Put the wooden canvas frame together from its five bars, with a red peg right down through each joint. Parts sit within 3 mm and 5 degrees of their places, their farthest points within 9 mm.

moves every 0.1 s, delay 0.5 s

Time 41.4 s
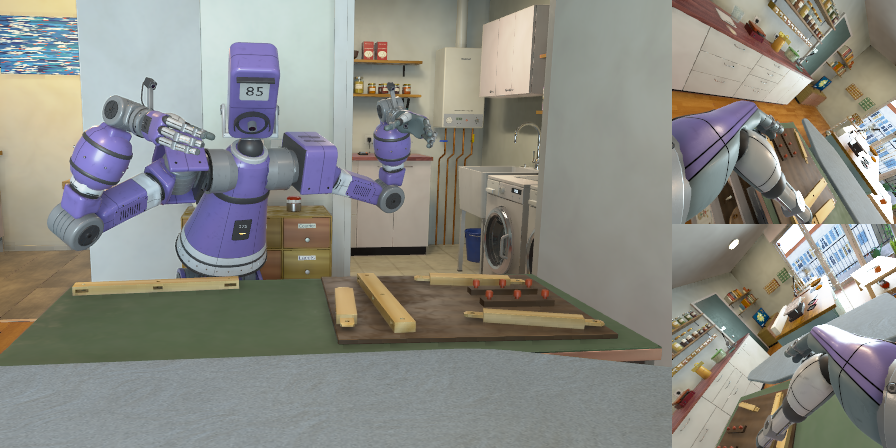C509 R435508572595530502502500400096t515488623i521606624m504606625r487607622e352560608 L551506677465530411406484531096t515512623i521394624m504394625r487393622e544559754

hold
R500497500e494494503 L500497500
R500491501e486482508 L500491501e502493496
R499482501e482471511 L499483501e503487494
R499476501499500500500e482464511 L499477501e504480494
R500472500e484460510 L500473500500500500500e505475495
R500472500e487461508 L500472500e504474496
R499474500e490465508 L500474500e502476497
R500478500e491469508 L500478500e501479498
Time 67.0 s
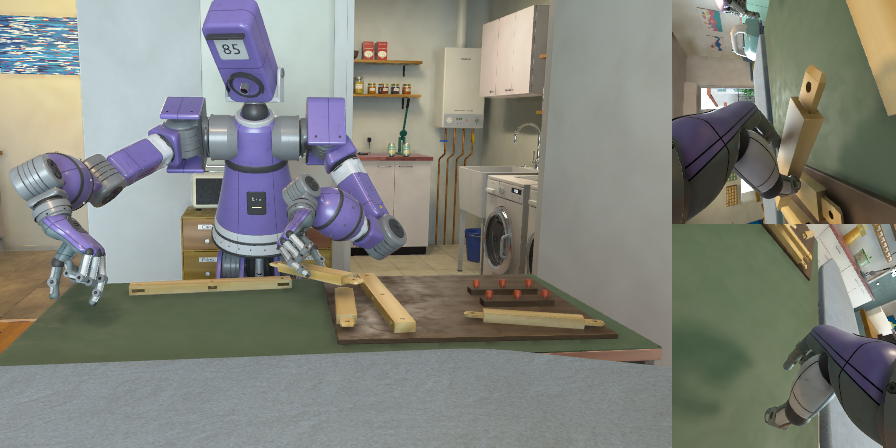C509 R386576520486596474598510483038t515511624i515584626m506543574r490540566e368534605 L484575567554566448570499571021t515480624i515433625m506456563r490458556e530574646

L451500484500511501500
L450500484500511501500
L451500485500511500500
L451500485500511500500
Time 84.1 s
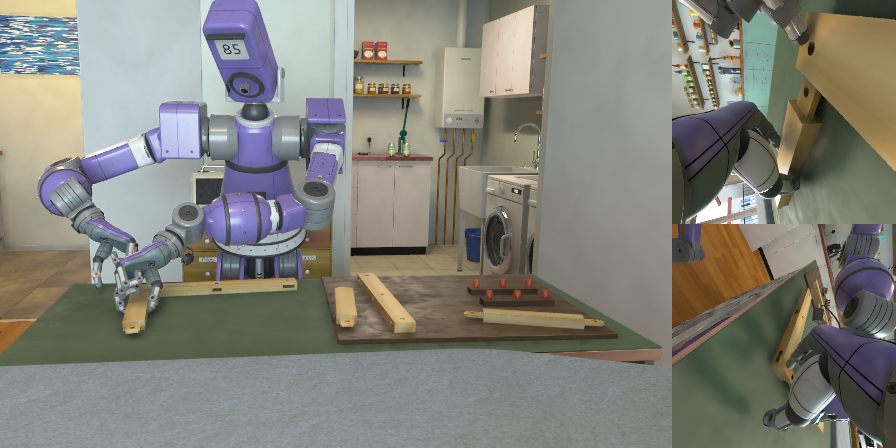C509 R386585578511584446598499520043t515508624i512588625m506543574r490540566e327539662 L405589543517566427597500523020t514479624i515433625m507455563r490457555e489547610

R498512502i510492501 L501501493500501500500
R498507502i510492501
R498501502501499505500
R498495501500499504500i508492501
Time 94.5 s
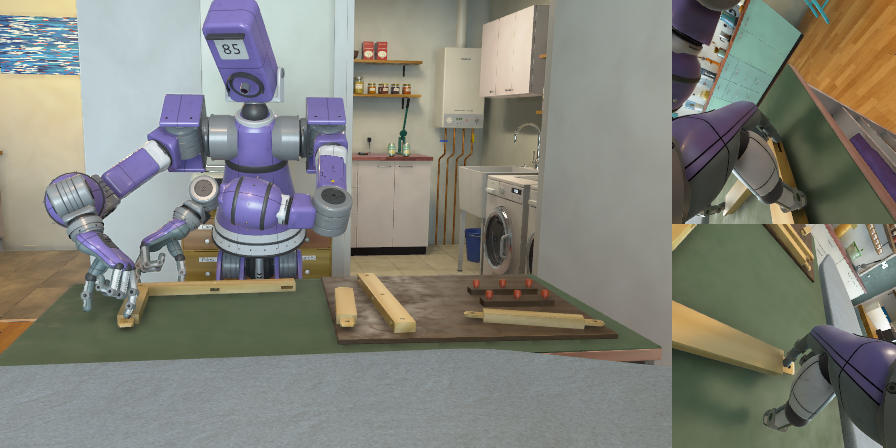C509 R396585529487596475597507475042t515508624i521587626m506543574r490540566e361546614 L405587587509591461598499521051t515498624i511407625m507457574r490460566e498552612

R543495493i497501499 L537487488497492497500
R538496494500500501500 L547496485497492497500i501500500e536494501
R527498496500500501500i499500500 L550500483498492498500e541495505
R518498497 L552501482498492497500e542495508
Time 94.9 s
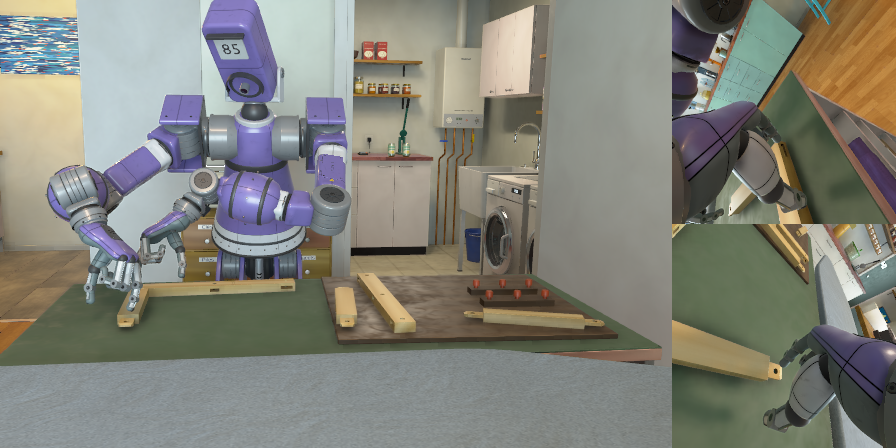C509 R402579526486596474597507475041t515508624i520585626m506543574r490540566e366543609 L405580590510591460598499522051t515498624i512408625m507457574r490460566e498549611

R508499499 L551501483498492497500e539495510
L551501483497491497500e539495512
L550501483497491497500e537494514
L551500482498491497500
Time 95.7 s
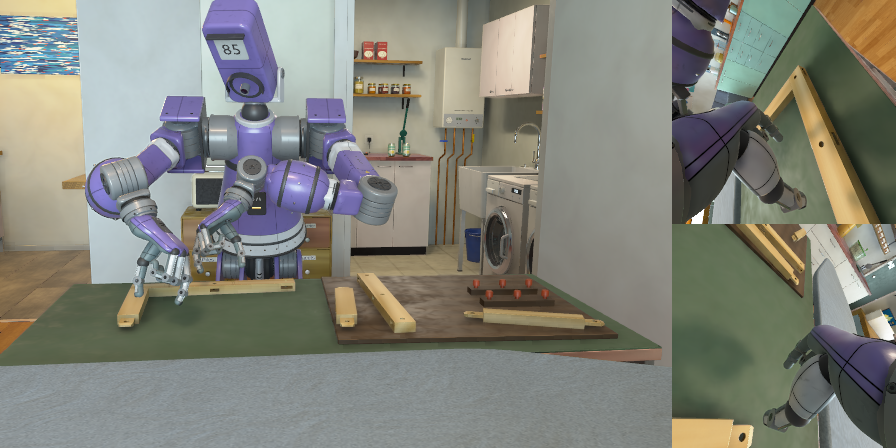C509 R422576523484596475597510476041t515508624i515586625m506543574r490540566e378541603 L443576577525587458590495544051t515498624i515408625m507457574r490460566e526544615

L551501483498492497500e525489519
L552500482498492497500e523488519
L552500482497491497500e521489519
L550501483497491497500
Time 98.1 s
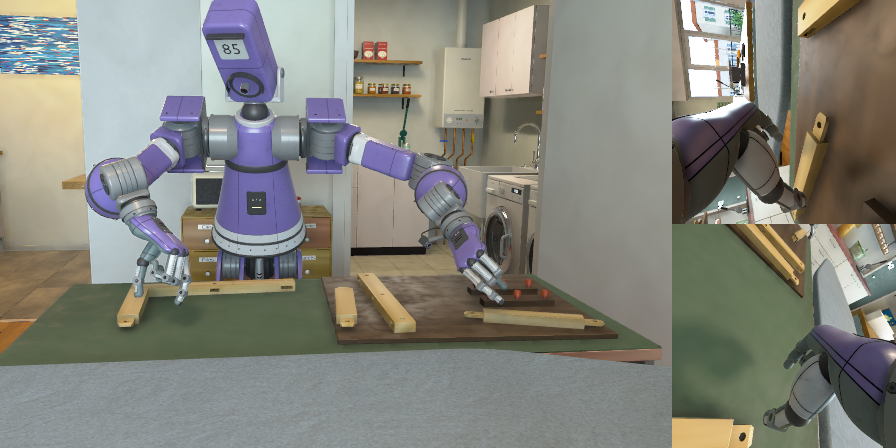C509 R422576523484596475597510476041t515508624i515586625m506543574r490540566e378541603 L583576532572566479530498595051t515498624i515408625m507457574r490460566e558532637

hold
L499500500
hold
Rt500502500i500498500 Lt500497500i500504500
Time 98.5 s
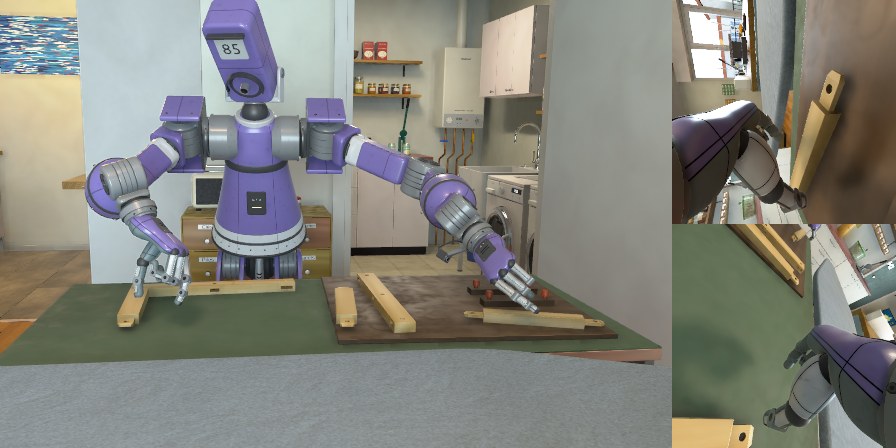C509 R422576523484596475597510476041t515508624i515586625m506543574r490540566e378541603 L592580529576564485520500598051t515498624i515408625m507457574r490460566e554534632

Rt500504500i500496500 L500503500t500494500i500507500
Rt500501500i500499500 L500507500
Rt500505500i500496500m500500499 L499510500t500495500i500506500e498501498
Rt499500500i500501500m499500500 L499512500t500495500i500506500e498501498
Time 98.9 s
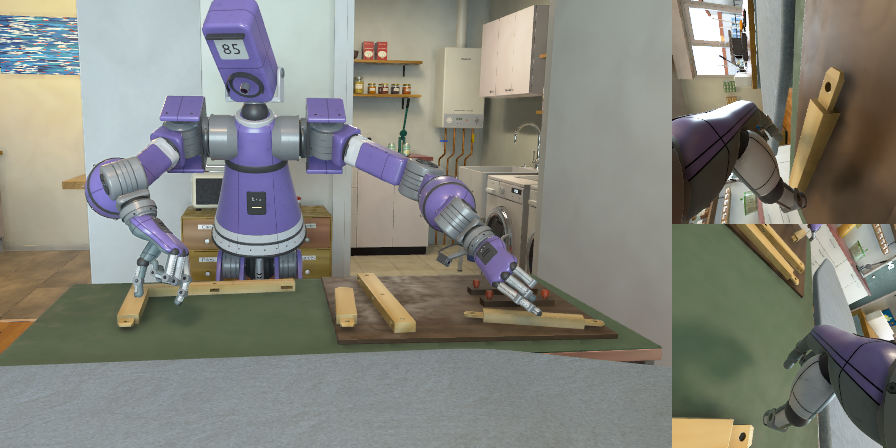C509 R422576523484596475597510476041t515508624i515586625m506543574r490540566e378541603 L592580529576563485520500598051t515498624i515408625m507457574r490460566e554535632

Rt500499500i500501500m499500500 L500511501t500495500i500506500
Rt500498500m500500501 L500509501t500496500i500505500
Rm501500500 L500504500t500496500i500505500
L500502500t500496500i500505500
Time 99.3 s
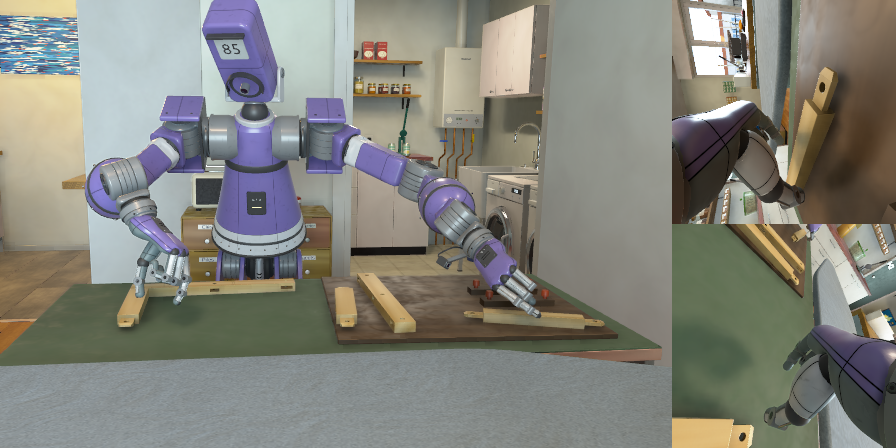C509 R422576523484596475597510476038t515510624i515583625m506543574r490540566e378541603 L592582529576563484520500598042t515493624i515415625m507457574r490460566e553535632

Lt500496500i500504500
Lt500496500i500504500
Lt500496500i500504500
Lt500496500i500504500
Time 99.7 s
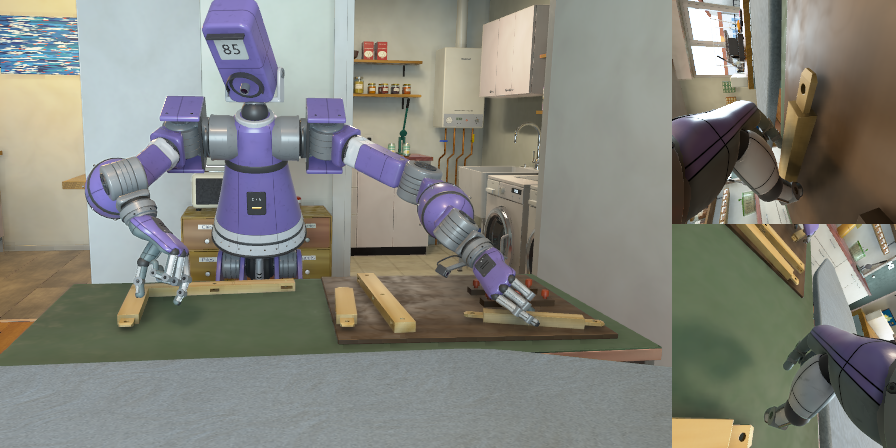C509 R422576523484596475597510476038t515510624i515583625m506543574r490540566e378541603 L591586529576563484520500598033t515487624i515422625m507457574r490460566e553536631

Lt500496500i500504500
Lt500496500i500504500
Lt500496500i500504500
Lt500496500i500504500
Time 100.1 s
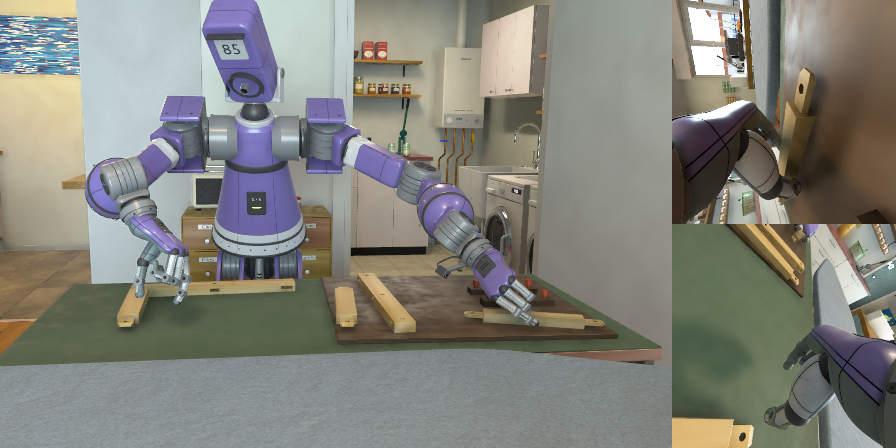C509 R422576523484596475597510476038t515510624i515584625m507543574r490540566e378541603 L591586529576563484520500598025t515482624i515428625m507457574r490460566e552536631

Lt500496500i500504500
Lt500496500i500504500
Lt500499500i500501500
Lt501493498i501507498m500500499r500500499
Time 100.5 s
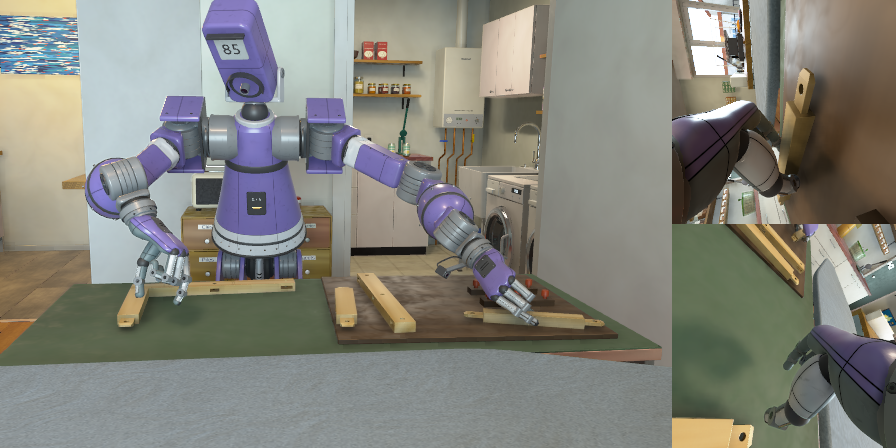C509 R422576523484596475597510476038t515510624i515584625m507543574r490540566e378541603 L591586529576563484520500598018t515477624i515432625m507457574r490460566e552536631

Lt501487497i502513496m500500497r500500497
Lt501485496i502515495
L500495500t501484496i502515495m500500497r500500497
L500488500m500500497r500500497
L497478500m500500497
L492472501500501500500m500500497r500499497
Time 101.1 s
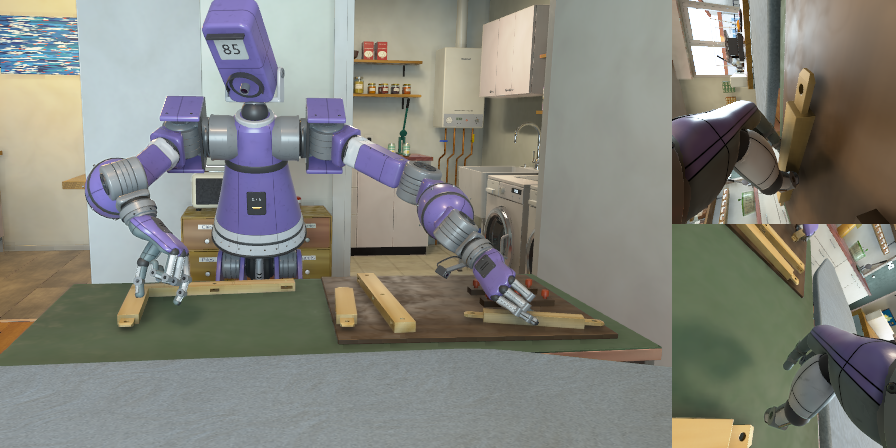C509 R422576523484596475597510476038t515510624i515584625m507543574r490540566e378541603 L591586529576563484520500598013t515474624i515436625m507457573r490460565e552536631

L476479504500505500500
L459491506500509500500m500500497r500499497
L449497507500512500500
L446499508500513500500m500500497r500499498
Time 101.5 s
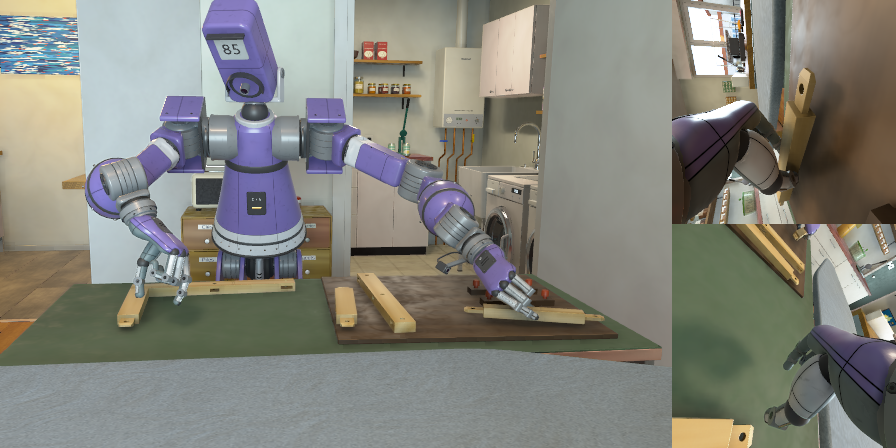C509 R422576523484596475597510476038t515510624i515584625m507543574r490540566e378541603 L591581529576563485520500598012t515474624i515436625m507457569r490459561e554535632

L447500508501512500500e505499508
L447500507501512500500e502499503
L447500507500512500500m500499499r500499499e500502502
L447501508500512501500e499503500
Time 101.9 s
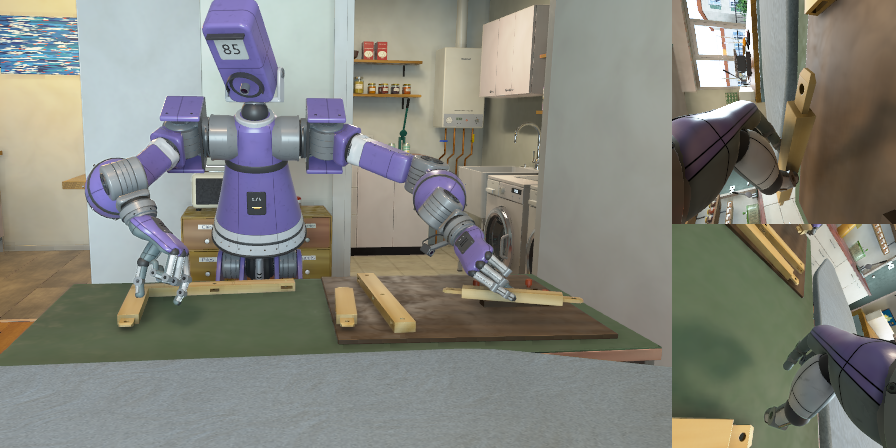C509 R422576523484596475597510476038t515510624i515584625m507543574r490540566e378541603 L578576530574563477529500596012t515474624i515436625m507456566r490458558e558533636

L447501508500513501500
L448500507500513500500
L446500507500513500500
L447500507500513500500
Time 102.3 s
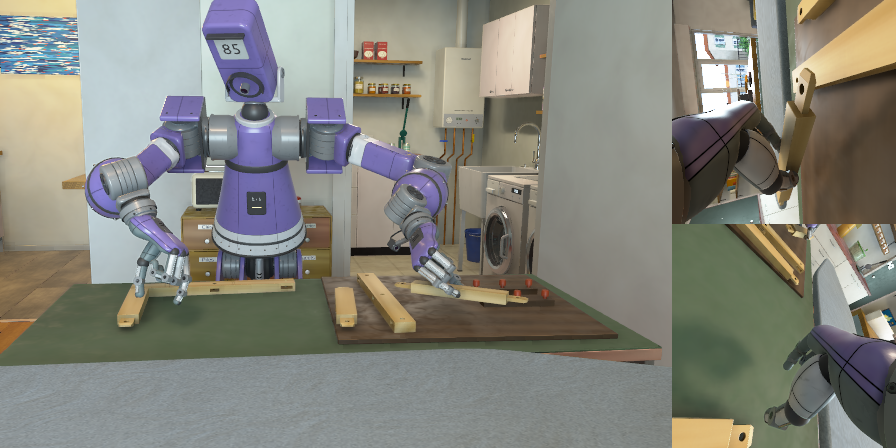C509 R422576523484596475597510476038t515510624i515584625m507543574r490540566e378541604 L552575534568562462548500588012t515474624i515436625m507456563r490457556e560534640

L448500507501513500500
L449500508501512500500e491503489
L449500507500512501500e489503487
L448500507500513501500e488504487
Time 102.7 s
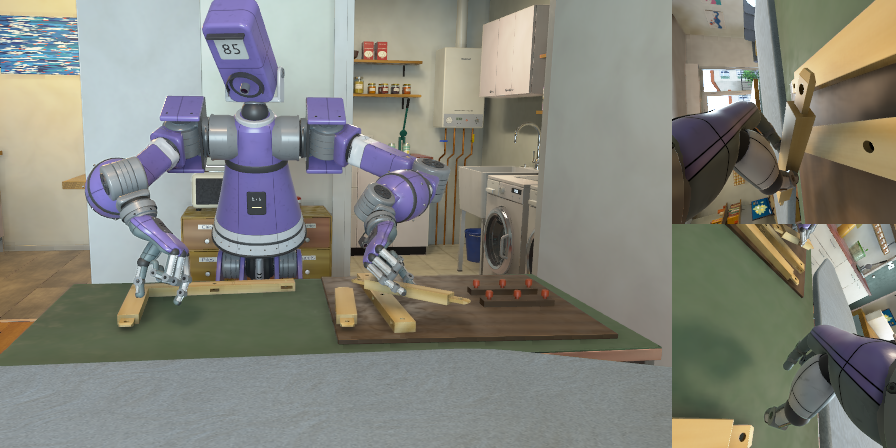C509 R422576523484596475597510476038t515510624i515584625m507543574r490540566e378541603 L528575536560563450564500576013t515474624i515436625m507455563r490457556e558536639

L448500507500513500500
L449500507500513500500
L447500507500513500500
L447499507500513500500
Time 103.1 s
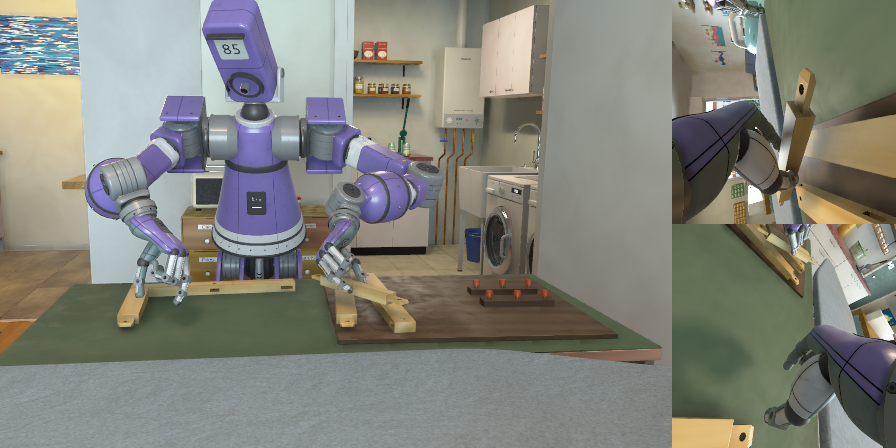C509 R422576523484596475597510476038t515510624i515584625m507543574r490540566e378541603 L508575539551563441576500565013t515474624i515436625m507455563r490457556e555538635

R502500500500499500500 L447499507500512500500e478502482
R504500501500497500500 L449500507500512501500
R505500501500497500500 L448500507500512501500
R505500501500497500500 L450502507500512500500
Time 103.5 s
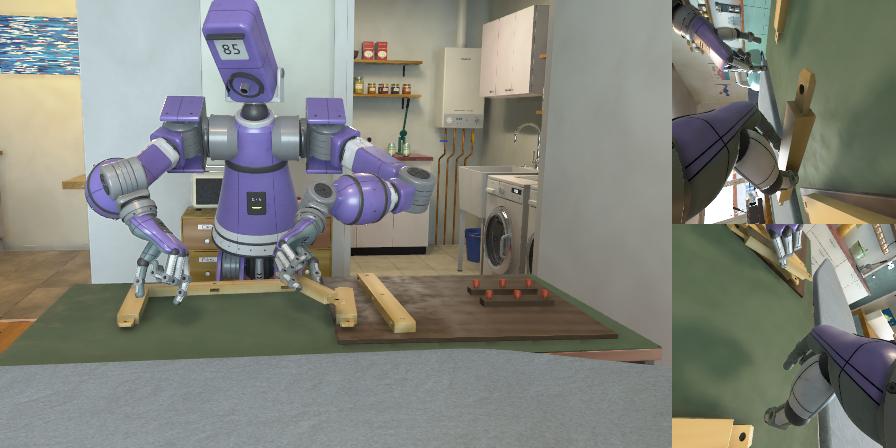C509 R422576523484596475597510476038t515510624i515584625m507543574r490540566e378541603 L481575542536563431589500547013t515474624i515436625m507455563r490457556e547541627

L459508507500510500500
R501500500 L469517506500507500500
L481522505500504500500
L491524505
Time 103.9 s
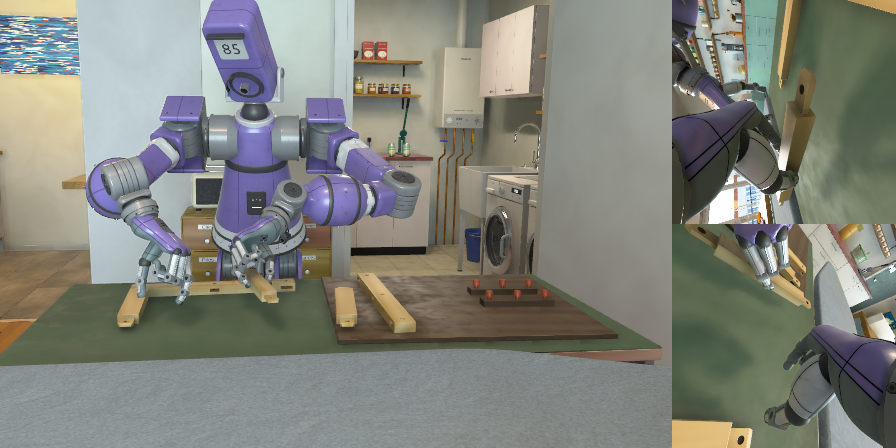C509 R423576523485596475597510478038t515510624i515584625m507543574r490540566e378541603 L460575544524563426595500532013t515474624i515436625m507455563r490457556e539542622

L498520503500501501500
L499516503
L500508502e500501501
L500503500
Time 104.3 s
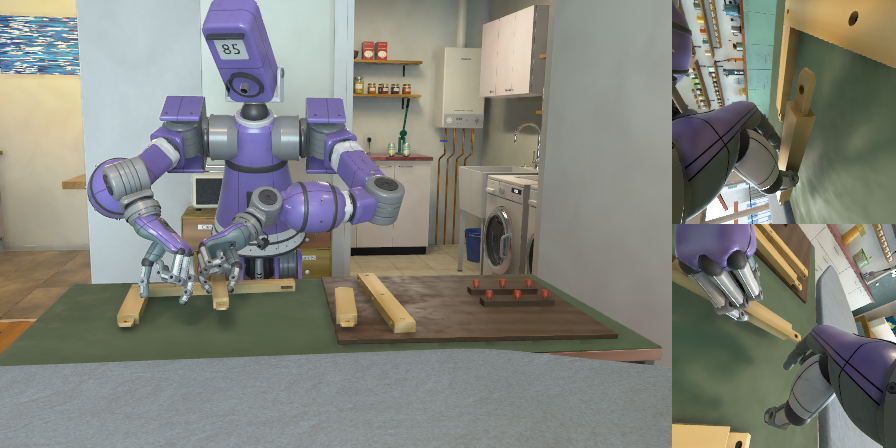C509 R425576523485596475598510481038t515510624i515584625m507543574r490540566e379541603 L443580547515563424598500519013t515473624i515436625m507455563r490457556e529545617

hold
hold
L499500503500500499500
L499501505
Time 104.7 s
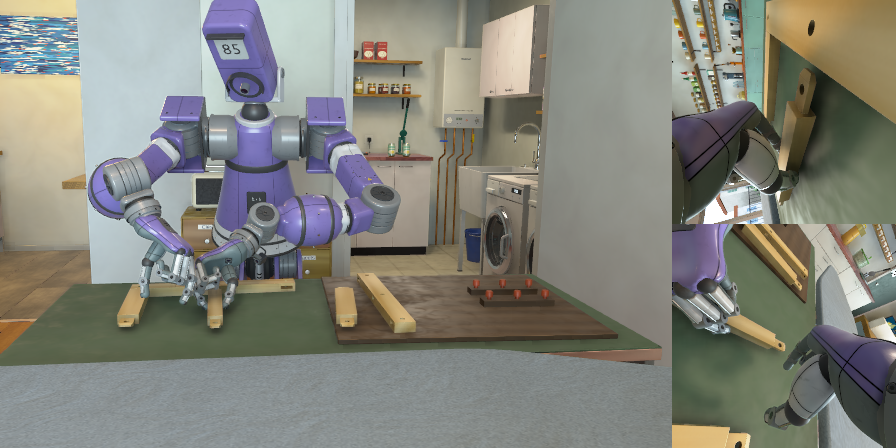C509 R425576523485596475598510480038t515510624i515584625m507543574r490540566e379541603 L442588548513563424598501518013t515474624i515436625m507455563r490457556e527550619

L498502506
L499501506
hold
hold
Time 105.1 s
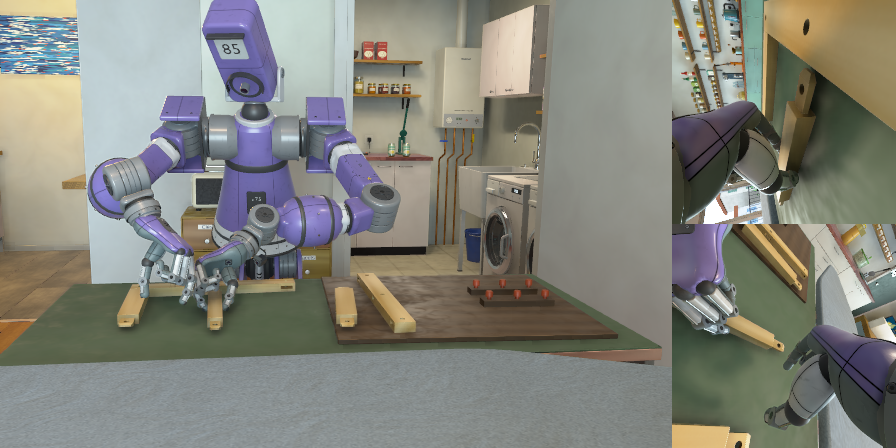C509 R425576523485596475598510480038t515510624i515584625m507543574r490540566e379541603 L442589548514563424598500518013t515474624i515436625m507455563r490457556e527550619

L500501500
hold
Lt501488497i502511497
L500501501t500496499i500504499
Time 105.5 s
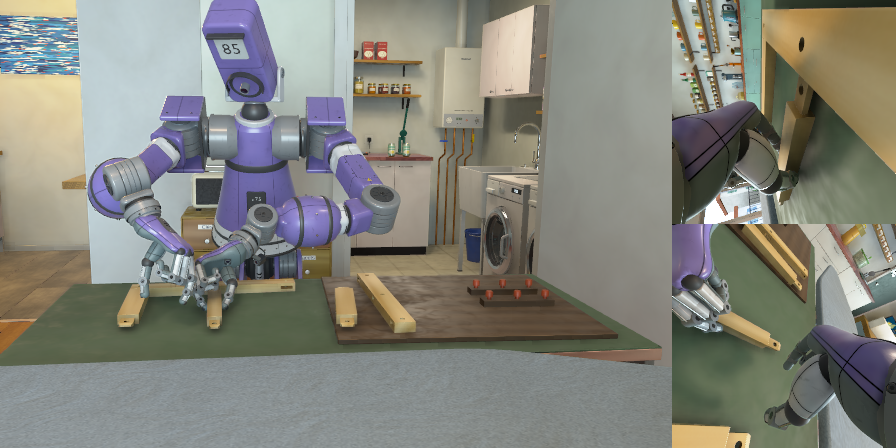C509 R425576523485596475598510480038t515510624i515584625m507543574r490540566e379541603 L441589551514563423598500518013t515473624i515436625m507455563r490457556e527551619

Lt500501500i500499500
L500500501t500501500i500499500
L500500501t500502500i500499500
Lt500502500i500498500
L499499501t501506500i500494500m500500502r500501502
L499496503t501510500i500488500m500501506r500501505
L499492506501499500500t501515500i500484500m499502507r500501505
L499486516503499500500t500515500i500483500m499501507r500501505
R501500500 L498481527506500501500m499500505r500501505
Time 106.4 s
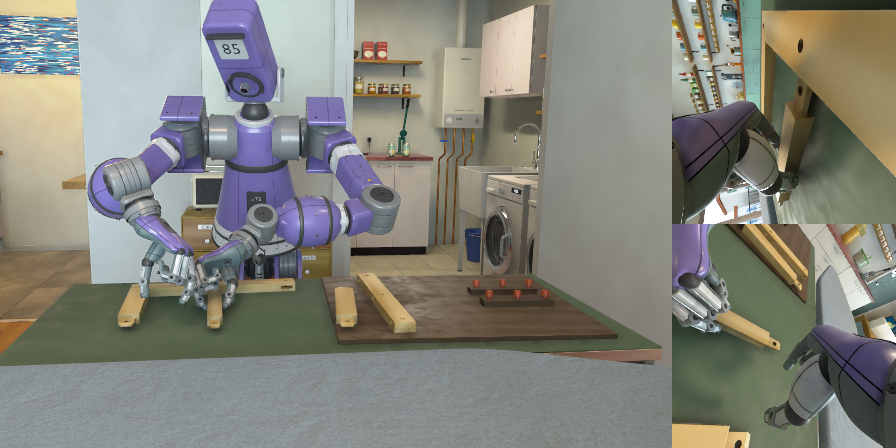C509 R425576523485596475598510480038t515510624i515584625m507543574r490540566e379541603 L442589551514563424598500518016t514476624i515434625m507455563r490457556e527551620

R506502502 L498484539511500502500m500499504r500501504
R513504503 L500491547516499503500r500501503
R522508505 L500493552519499504500e509495502
R529512506 L500494551519500504500e508495501
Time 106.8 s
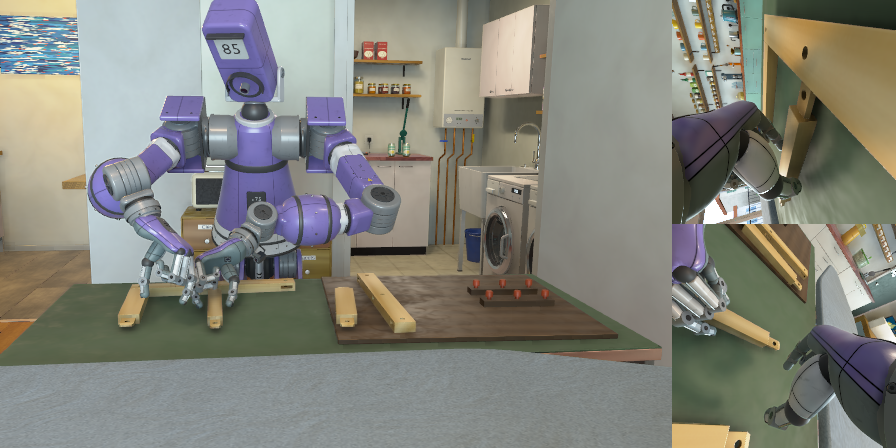C509 R425576523485596475598510480038t515510624i515584625m507543574r490540566e379541603 L441587553515564425598499519035t515488624i515419625m506457569r490458561e528550619

R525516506 L500496549518500503500e505498502
R516516506 L500498545516499502500e503502503
R507512504 L499506531510499502500e502506505
R502510503 L499515517505500501500
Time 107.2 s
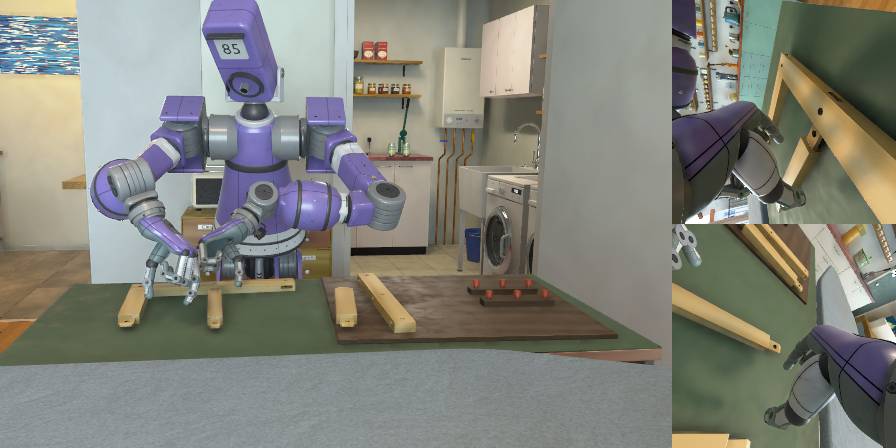C509 R427577524485596475598510480038t515510624i515584625m507543574r490540566e381542603 L440582569513575435598500519047t515496624i515411625m506456574r490459565e531549620

R500505501 L500516503
R499503501 L501514496
R499503503501500501500 L501507495
R498505506 L501502495
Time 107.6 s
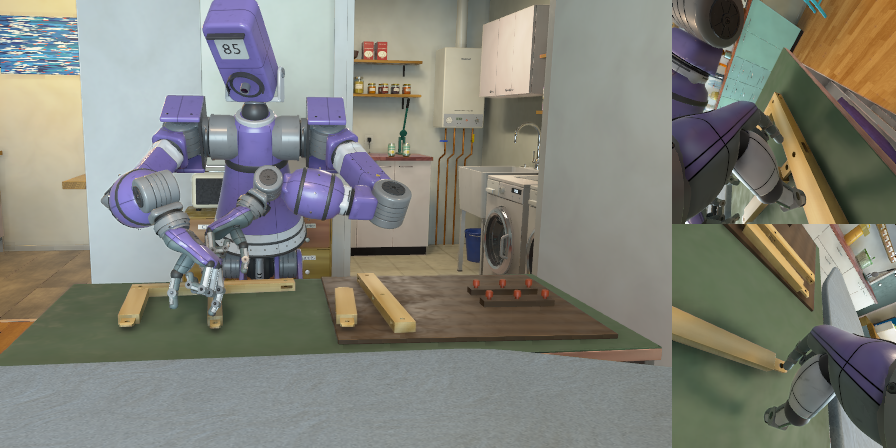C509 R438584527485596474598510480038t515510624i515584625m507543574r490540566e385546604 L440580593508590458598500519047t515496624i515411625m506456574r490460566e533549622

R497507509i501500500 L501500495
R496509510502500501500 L502500495500499500500
R496511510 L503500495
R496512510503499502500i503497501 L504501494
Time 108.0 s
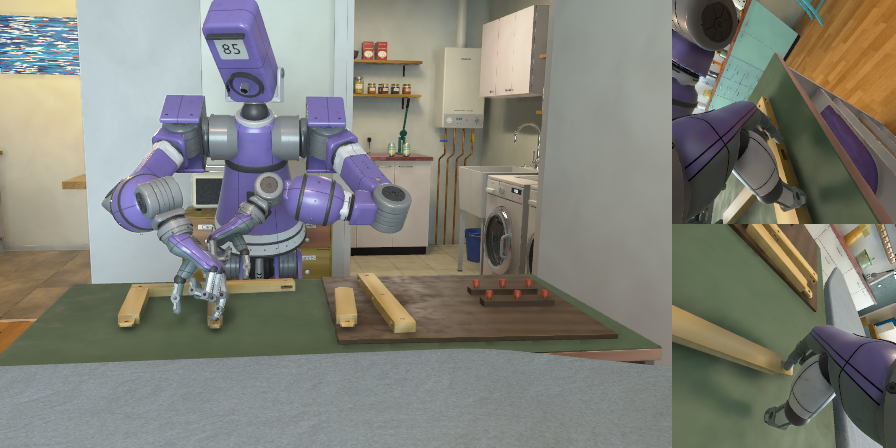C509 R438585527486596474598509480038t515510624i514583625m507543574r490540566e385547604 L440587594508591460598500519047t515496624i515411625m506456574r490460566e534551624

R495514510503499503500i504496501 L504501494499499499500
R495516510i505494501 L504501494499498499500
Ri505492501
R497516505504499504500i506490501 Li498501500
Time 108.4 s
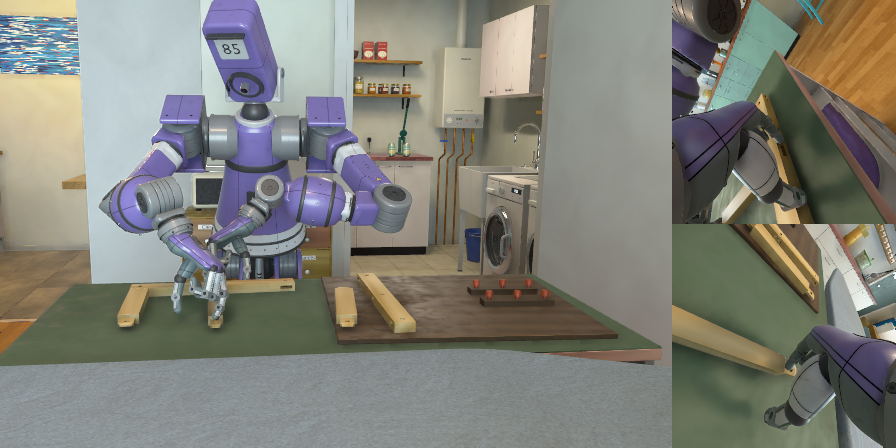C509 R437585531486596474598509480039t515510624i512586625m507543574r490540566e382549606 L441587593508591460598500520047t515496624i516411625m506456574r490460566e534551624

Ri506489501
R496515504i506488501
Ri507487502 L501500497
hold
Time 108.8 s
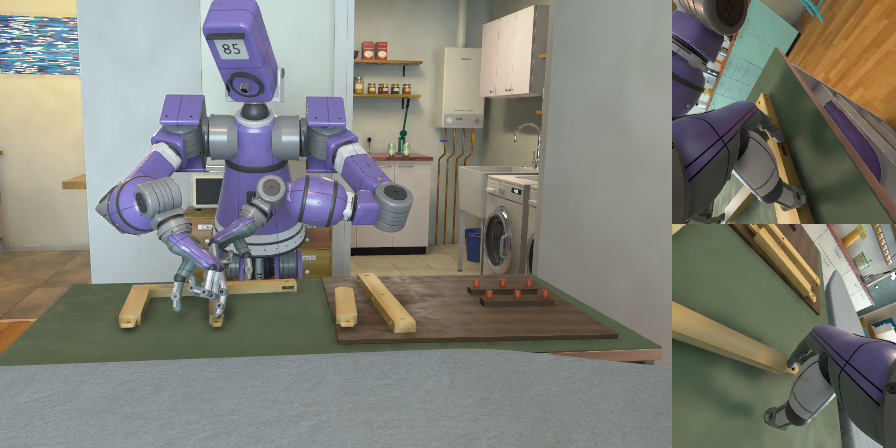C509 R437586533487596474598508480041t515510624i512589624m507543574r490540566e380550608 L442587592508591460598500520048t515496624i516410625m506456574r490460566e535550624

Ri507486501
R496516504i508485501 Li499501500
R497516506i508484501
R498516508
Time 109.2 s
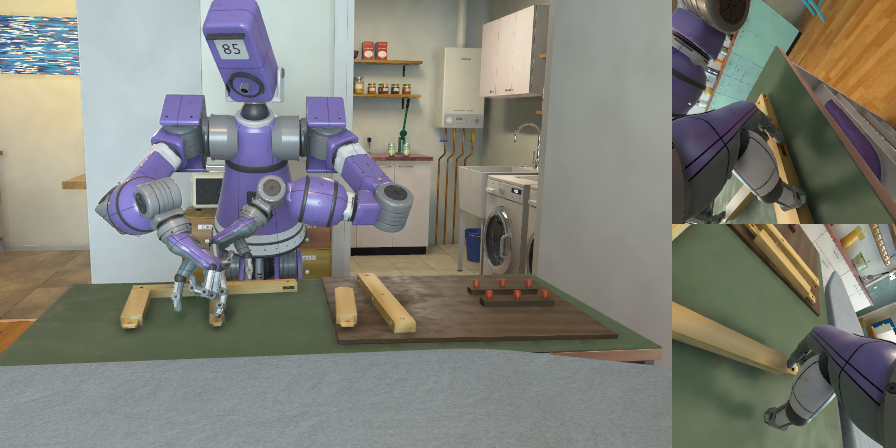C509 R437586533488596474598507480040t515510624i512588624m507543574r490540566e380550608 L442587592509591460598500520048t515496624i515410625m506456574r490460566e535550624

R498517510i507486500 L501500496
R497518512 L501501495i498501500
R495518512i507490500 L501501495
R495518511 L502501495
Ri507492500
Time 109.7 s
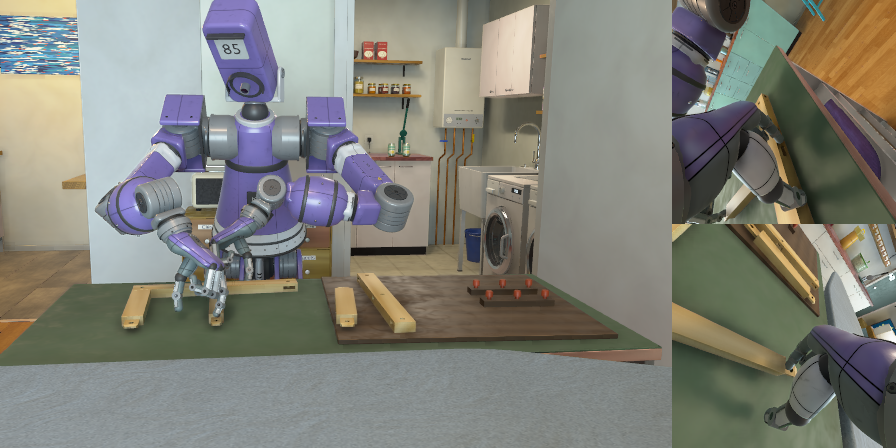C509 R437585534488596474598507480039t515510624i514584625m507543574r490540566e379551608 L442587592509591460598500520048t515496624i515411625m506456574r490460566e535550624

R496519507i508492500 Lt498500500
R496519507505498505500i508492500
Li496502500
R497518506t500498500i509494501 Lt498502500i496499500
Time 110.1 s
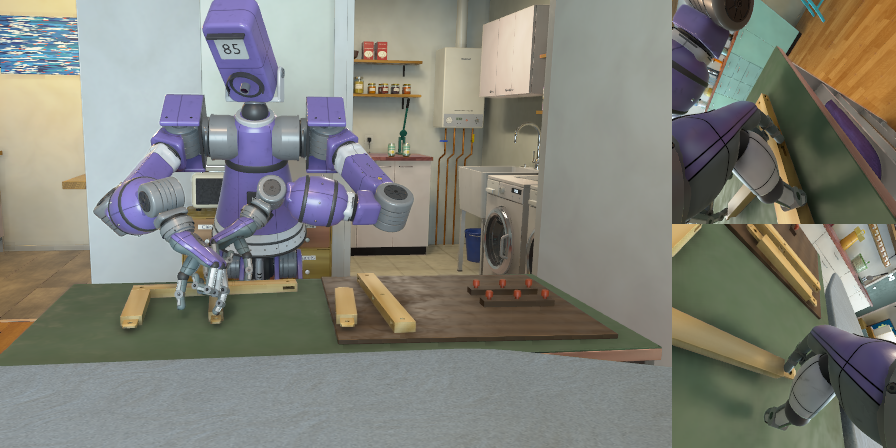C509 R437585536488596473598507479036t515510624i514581625m507543574r490540566e378552609 L442587592508591460598500520047t516496624i516411625m506456574r490460566e535550624

R498515504504498505500i509495501 L502501495t497503500
R499511502503499504500t500498500 L502501496i495498500
R500507499502499503500i508496501 L501500497500499500500t497503500
R501502496501499502500i507497501 L500500499i496498499
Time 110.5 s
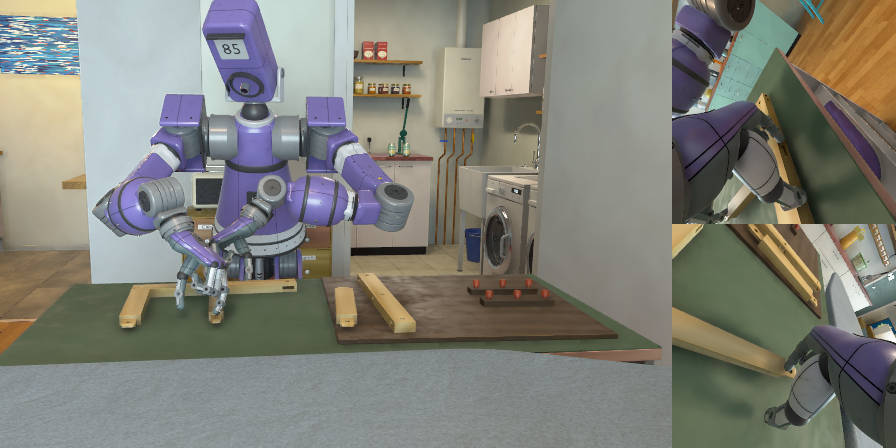C509 R437585537488596473598507479037t515510624i514582625m507543574r490540566e377552609 L442587592508591460598500519047t516496624i516410626m506456574r490460566e535550624

R501496495501499501500i506498501 L500499501t499499500i498497499
R501490496500499500500i503500501 L499497504500500500500t501489500i501506500m500500499r500500499
R498485507499498500500i500501500e490494500 L499489507t502480500i502517501m500500497r500500497
R494486521499496500500i494504499 L500481508499500500500t502479499i503521500
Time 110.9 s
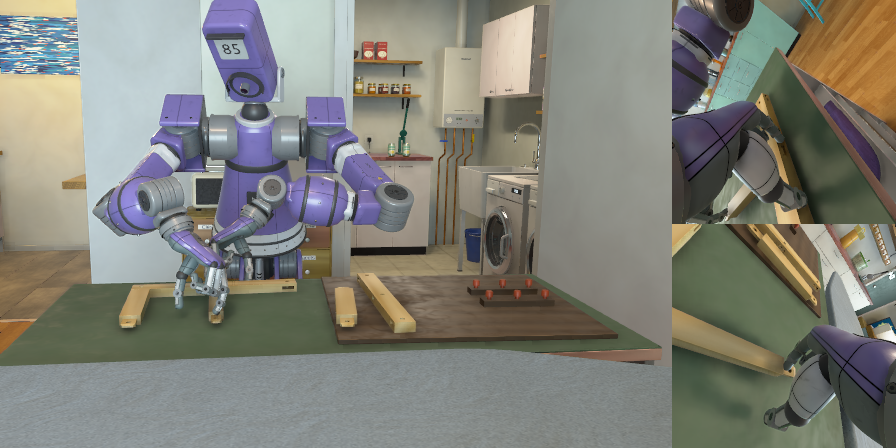C509 R437585536487596474597507478039t515509624i517582625m507543574r490540566e378552609 L442587592508591460598500519050t515498624i515410626m506456574r490460566e535550624

R490491535498495500500i493505499 L506476501497501499500t500510500i500492499m500500501r500500501
R487496545498494499500i494504499 L515477491496502499500r500500503
R487499549498494499500 L528486480495502499500i499485499
R489500550499494499500 L537495473494502500500t500506499m500500501
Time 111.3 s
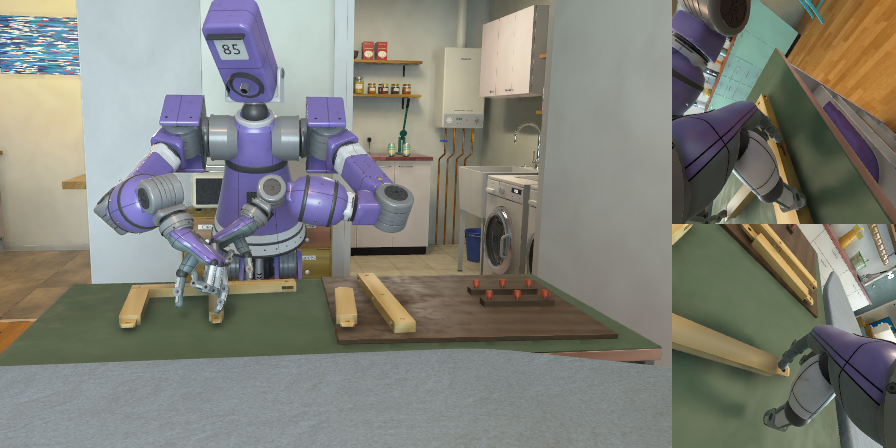C509 R438583534488596474597507479038t515508624i524580626m507543574r490540566e379550608 L442586593508591460598500519048t514496625i514409626m506456574r490460566e535550624

R494500550499494499500i499500500 L541500470493503500500
R501501550498493499500 L542501470493503499500
R511501547498493498500 L542501470494503499500e527481522
R521501545499493498500 L543501469494503499500e524481521
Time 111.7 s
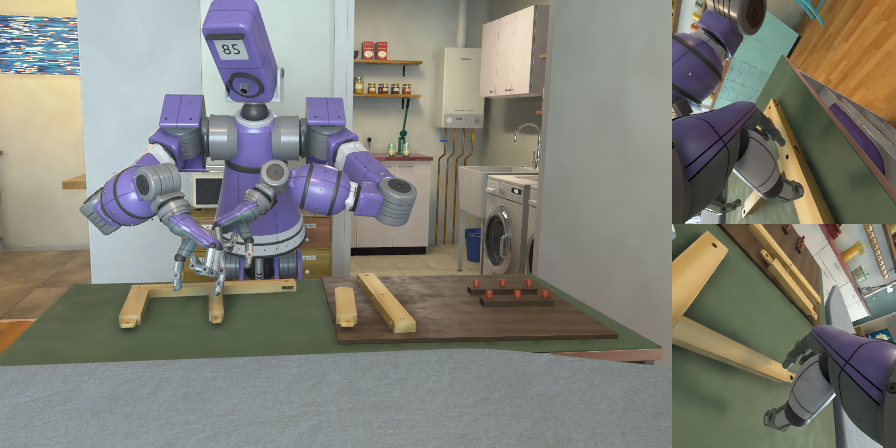C509 R433578550491595469599505486041t515508624i516585625m507543574r490540566e363553617 L446576592508589456599500517047t515495625i515410626m506456574r490460566e541544624

R531501539499493499500 L543501469494502499500e519484518
R537502534498493499500 L543502470494502500500
R540502530498493499500 L543501470493503500500
R541502528498494499500 L542501470493503499500
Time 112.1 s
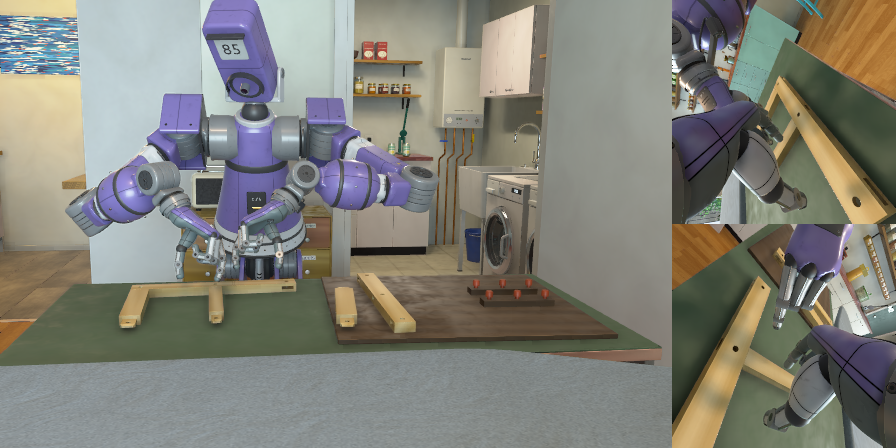C509 R432578572495594465600503496041t515508624i515586625m507543574r490540566e353556628 L464575579506585447599501513051t515498624i515408625m506456574r490460566e555536635

R538501525498495499500 L540502472493503499500
R533501522499495499500 L537504474493503499500
R525501516499496499500 L532507478493503499500
R515501510 L525509483493503499500
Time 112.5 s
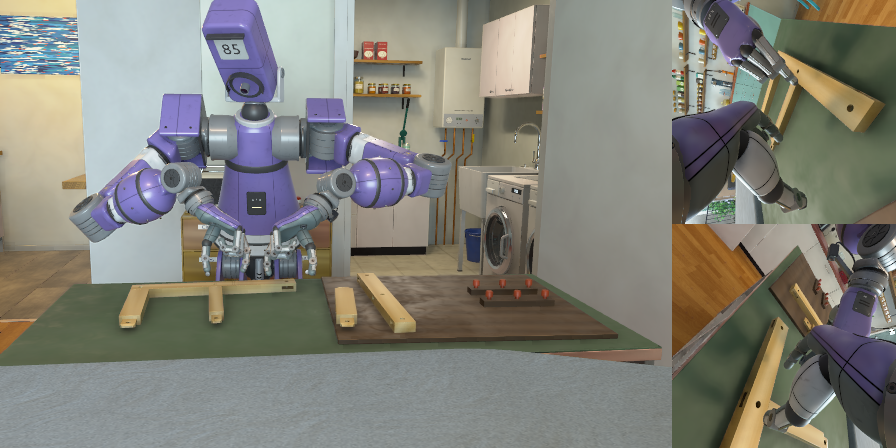C509 R444578587500593462600501505041t515508624i515586625m507543574r490540566e357560628 L480575567505580440600501510051t515498624i515408625m506456574r490460566e561532640

R507501505500499500500 L517509489494502499500
L511508494495502499500
L505505497
hold
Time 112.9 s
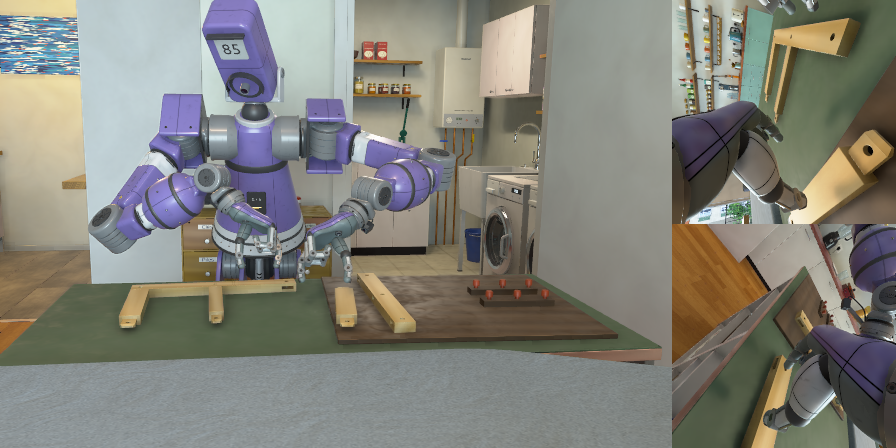C509 R460579598505592460599500513041t515508624i515586625m507543574r490540566e370566625 L498576554503573432600501505051t515498624i515408625m506456574r490460566e564529645

L500501500
hold
hold
Rt500497500i500503500 L500504501t500496500i500503500
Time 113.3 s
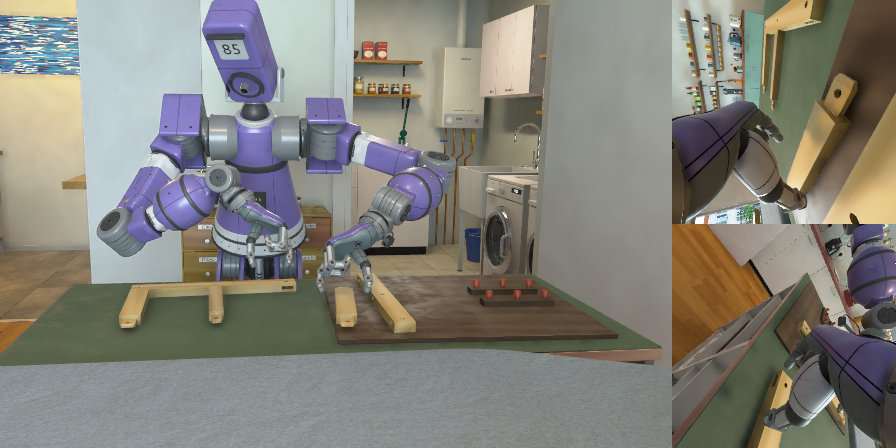C509 R465579601506591460599500515041t515508624i515586625m507543574r490540566e374567624 L506579548501567426600500501051t515498624i515408625m506456574r490460566e564532646

Rt500496500i500504500 L499508501t500494500i500505500
Rt500497500 L499511500i500505500
L500512500t500495500i500505500
L500511500t500495500i500505500
L500509500t500495500i500505500
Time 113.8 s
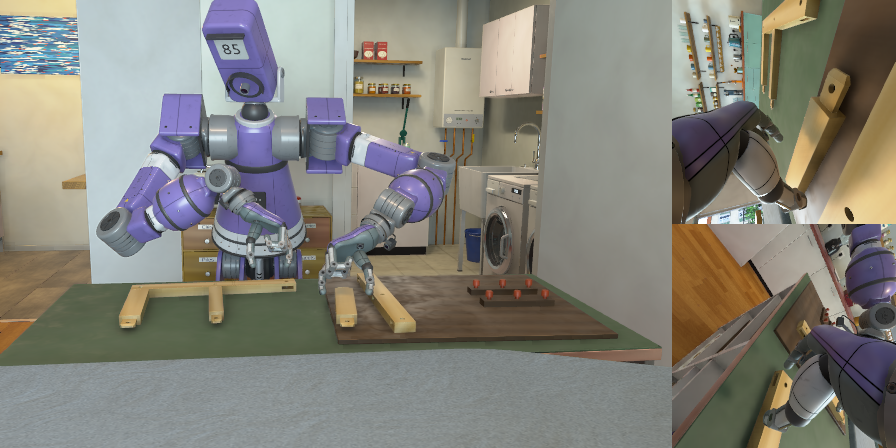C509 R464579601506591460599500515042t515508624i515586625m507543574r490540566e374567624 L507580548501567425600500501051t515498624i515408625m506456574r490460566e564532646

Lt500496500i500505500
Lt500497500i500505500
L500500500t500497500i500505500
Lt500497500i500505500
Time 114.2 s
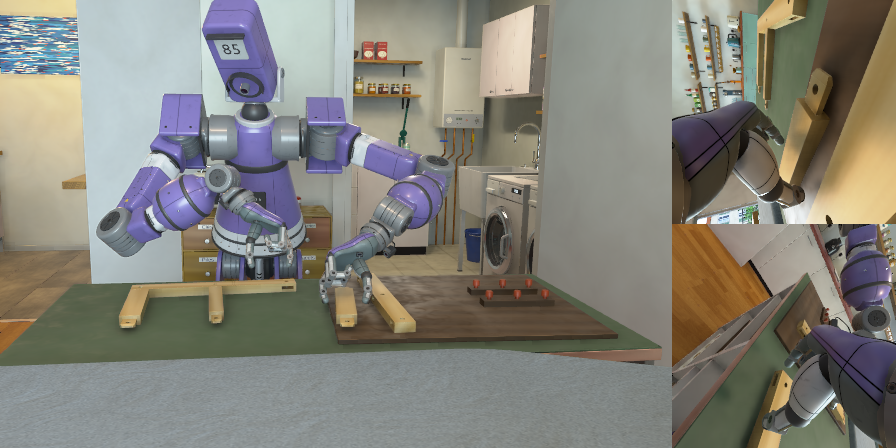C509 R464579601506591460599500515047t515505624i515589625m507543574r490540566e374567624 L506585548501567426600500501040t515491624i515416625m506456574r490460566e563534646

Lt500496500i500505500
Lt500496500i500505500
Lt500496500i500505500
Lt500496500i500505500
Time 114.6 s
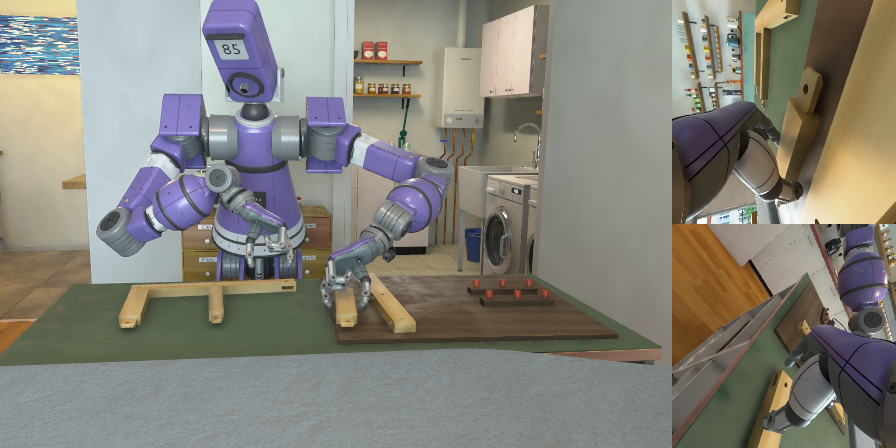C509 R464579601506591460599500515047t515505624i515589625m507543574r490540566e374567624 L506587548501567425600500501032t515486624i515422625m506456574r490460566e563535646

Lt500496500i500505500
Lt500499500i500501500
R499503498 Lt500495499i500505499m500500499r500500499
R499507497500499500500 L500499500t501489498i502511497m500500497r500500497
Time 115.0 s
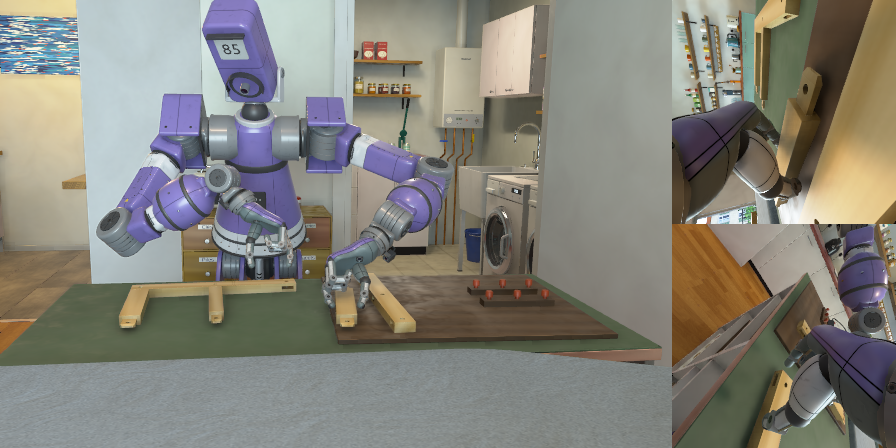C509 R464579601506591460599500515047t515505624i515589625m507543574r490540566e374567624 L506587548501567426600500501025t515482624i515428625m506456574r490460566e563535646

R499513495 L499495500t501484497i502516496
R500516494 L495491501500499500500m500500497r500500497e502491498
R501514495 L483491503500496499500t501484497i501515496m500500497r500500497e500489494
R500510496 L470493506500494500500m500500497e497496492
R500506498 L461496508500493500500m500500497r500500497e491514492
